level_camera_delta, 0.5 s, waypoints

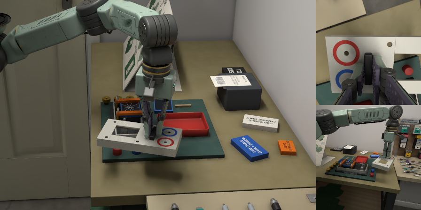R 6 634 1083, -1 100 1, -98 -1 20, 11. Camera 767, 1 47 88, 100 -2 0

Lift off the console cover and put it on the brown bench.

R504588491499464499489
